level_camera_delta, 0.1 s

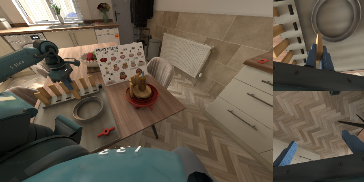R 447 163 33, 0 100 0, -90 0 43, 110. L -370 335 393, 0 100 0, 10 0 -100, 11. Base. Head 26 43. Camera 505, 0 68 73, 100 0 0

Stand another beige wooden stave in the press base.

R500500500 L553496493499513500489 B500500500 E499500
